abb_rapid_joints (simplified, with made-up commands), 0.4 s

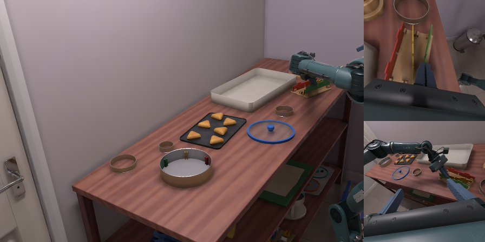R joints 51 59 -31 120 -75 59 -14, 444 -132 269, 32 83 -45, 91 -40 -9, 110. L joints 90 14 -106 55 -54 50 -50, 626 -1 69, 15 -57 -81, -97 -24 -2, 2. Torso joints 396. Base. Camera -1022 1268 864, 86 -26 -44, -33 -94 -7
T_ROB_R: MoveAbsJ [50.9,59.4,-31.4,119.9,-75.3,59.3,-14.1], v10, fine, tool0;
T_ROB_R: g_MoveTo 110.0;
T_ROB_L: MoveAbsJ [89.6,14.3,-105.8,54.7,-54.4,49.6,-49.6], v10, fine, tool0;
T_ROB_L: g_MoveTo 1.9;
Set_torso [395.6];
Set_base [0.0,0.0,0.0];

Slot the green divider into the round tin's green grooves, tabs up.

T_ROB_L: MoveAbsJ [98.5,26.9,-109.3,73.9,-58.4,45.6,-35.4], v200, fine, tool0;
T_ROB_L: g_MoveTo 2.9;
Set_base [-0.2,-0.1,0.0];
